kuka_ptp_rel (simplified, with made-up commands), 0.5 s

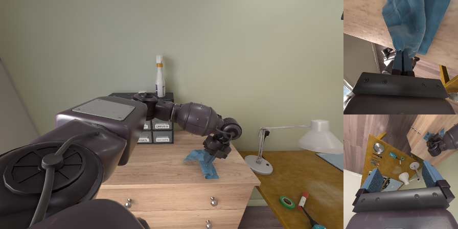R joints 134 44 -82 81 -46 103 -109, 460 13 566, 0 0 -100, 0 100 0, 94. L joints 71 61 -75 102 -91 101 100, 529 281 95, -27 28 -92, 65 -65 -39, 2. Torso joints 299. Camera 130 69 498, 61 69 -40, 75 -66 0

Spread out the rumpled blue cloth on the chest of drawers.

R: PTP_REL {A1 -0.06, A2 -0.01, A3 -0.01, A4 -0.08, A5 -0.04, A6 0.02, A7 -0.09}
L: PTP_REL {A1 -5.98, A2 14.86, A3 4.25, A4 14.05, A5 -1.05, A6 -10.69, A7 -1.38}
L: GRIP(0.3)
